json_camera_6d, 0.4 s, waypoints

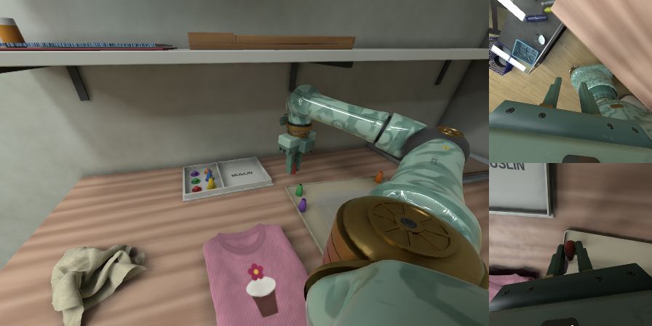R 157 17 622, 0 86 51, 84 -28 47, 21. L -331 316 40, 0 85 52, 77 -33 55, 34. Base. Head -60 31. Camera 426, 0 -86 -52
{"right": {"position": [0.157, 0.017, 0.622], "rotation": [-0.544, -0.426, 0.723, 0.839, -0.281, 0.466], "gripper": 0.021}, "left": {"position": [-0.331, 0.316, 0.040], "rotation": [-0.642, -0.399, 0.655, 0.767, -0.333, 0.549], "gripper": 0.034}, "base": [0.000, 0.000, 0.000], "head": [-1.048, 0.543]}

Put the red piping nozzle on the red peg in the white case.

{"right": {"position": [0.003, 0.018, 0.619], "rotation": [-0.545, -0.430, 0.720, 0.838, -0.278, 0.469], "gripper": 0.013}, "left": {"position": [-0.331, 0.317, 0.040], "rotation": [-0.642, -0.399, 0.655, 0.767, -0.334, 0.548], "gripper": 0.034}, "base": [0.000, 0.000, 0.000], "head": [-1.049, 0.543]}
